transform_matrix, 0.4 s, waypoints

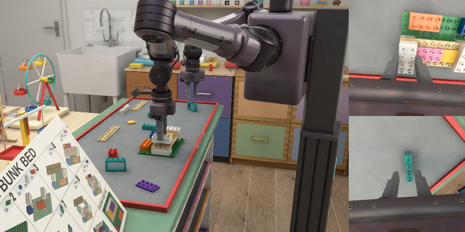R 484 -291 79, 1 0 -100, -54 -84 -1, 29. L 369 214 81, 0 0 -100, 21 -98 0, 30. Base. Camera -184 1219 530, 43 -85 -32, -89 -45 0
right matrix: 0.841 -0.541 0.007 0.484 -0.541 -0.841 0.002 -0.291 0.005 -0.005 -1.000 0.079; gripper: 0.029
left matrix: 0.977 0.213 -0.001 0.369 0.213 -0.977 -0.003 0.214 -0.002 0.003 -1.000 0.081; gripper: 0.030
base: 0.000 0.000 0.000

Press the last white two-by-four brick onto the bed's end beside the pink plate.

right matrix: 0.841 -0.541 0.007 0.484 -0.541 -0.841 0.003 -0.292 0.004 -0.006 -1.000 0.079
left matrix: 0.976 0.218 -0.001 0.370 0.218 -0.976 -0.002 0.215 -0.002 0.002 -1.000 0.076; gripper: 0.021
base: 0.000 0.001 0.000
